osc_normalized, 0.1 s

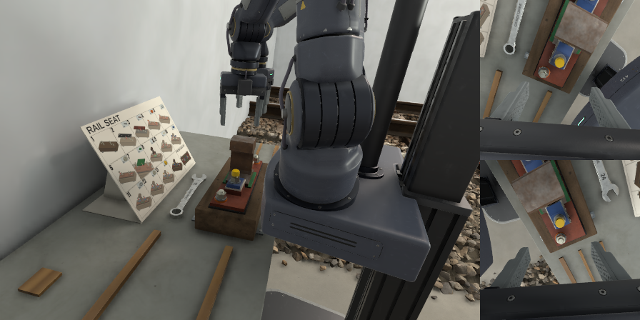R 319 -179 302, 0 0 -100, 98 -18 0, 80. L 290 -17 301, 0 -1 -100, -86 -50 0, 80. Base. Camera 28 649 514, 32 -85 -42, -92 -39 8

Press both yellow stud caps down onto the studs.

[0.000, 0.000, 0.000, 0.000, 0.000, 0.000, -0.46, 0.000, 0.000, 0.000, 0.000, 0.000, 0.000, -0.45, 0.000, 0.000, 0.000]
